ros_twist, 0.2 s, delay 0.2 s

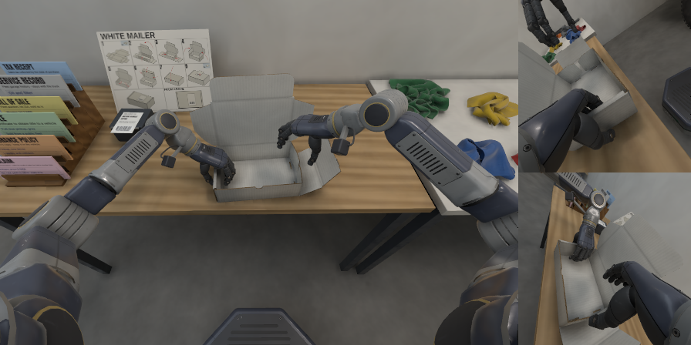R 524 -100 938, 9 14 -99, 56 81 17, 78, tips 15 1 125, 21 93 126, 4 93 125, -12 94 121, -28 94 107. L 527 126 800, -12 -4 -99, -4 100 -3, 28, tips 15 -25 124, 21 -68 125, 4 -69 125, -13 -69 121, -28 -71 109. Base. Head 0 52. Camera 109 0 1376, 62 0 -79, 0 -100 0

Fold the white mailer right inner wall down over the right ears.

right_twist: {linear: {x: 0.039, y: -0.170, z: 0.017}, angular: {x: 0.09, y: -0.02, z: 0.48}}
right_gripper: {position: 0.088}
right_thumb: {thumb_x: 0.000, thumb_y: -0.007, thumb_z: 0.000}
right_index: {index_x: 0.000, index_y: 0.007, index_z: 0.000}
right_middle: {middle_x: 0.000, middle_y: 0.007, middle_z: 0.000}
right_ring: {ring_x: 0.000, ring_y: 0.007, ring_z: 0.000}
right_little: {little_x: 0.000, little_y: 0.000, little_z: 0.000}
left_twist: {linear: {x: 0.000, y: -0.002, z: 0.000}, angular: {x: 0.00, y: 0.00, z: 0.00}}
left_gripper: {position: 0.029}
left_thumb: {thumb_x: 0.000, thumb_y: 0.000, thumb_z: 0.000}
left_index: {index_x: 0.000, index_y: 0.000, index_z: 0.000}
left_middle: {middle_x: 0.000, middle_y: 0.000, middle_z: 0.000}
left_ring: {ring_x: 0.000, ring_y: 0.000, ring_z: 0.000}
left_little: {little_x: 0.000, little_y: 0.000, little_z: 0.000}
cmd_vel: {linear: {x: 0.000, y: 0.000}, angular: {z: 0.00}}
head: {pan: 0.00, tilt: 0.00}
